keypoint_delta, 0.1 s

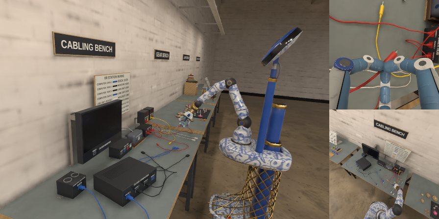R 180 574 1707, -54 82 -19, -66 -28 69, 1, tips 0 -8 133, 5 4 130, -7 7 133. Base. Camera 702, 1 24 97, 100 -6 0

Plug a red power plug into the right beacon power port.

R462488520484496525494498522t500512490i489493490m517488484 B500500500
